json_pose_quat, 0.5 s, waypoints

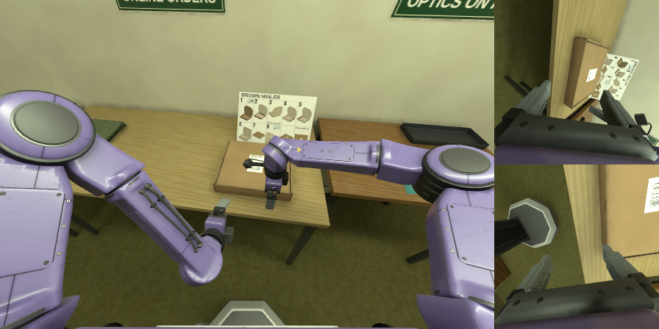R 487 -84 183, 0 1 -100, 99 -13 0, 94. L 393 75 191, 80 -11 -59, 58 -8 81, 94. Base. Head 0 48. Camera 124 0 742, 67 0 -74, 0 -100 0
{"right": {"position": [0.487, -0.084, 0.183], "rotation": [0.002, -0.752, -0.659, -0.003], "gripper": 0.094}, "left": {"position": [0.393, 0.075, 0.191], "rotation": [0.342, 0.673, 0.586, 0.296], "gripper": 0.094}, "base": [0.000, 0.000, 0.000], "head": [0.002, 0.839]}

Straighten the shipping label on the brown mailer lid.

{"right": {"position": [0.490, -0.084, 0.181], "rotation": [0.004, -0.752, -0.659, -0.001]}, "left": {"position": [0.396, 0.075, 0.190], "rotation": [0.341, 0.673, 0.586, 0.295]}, "base": [-0.012, 0.000, -0.002]}
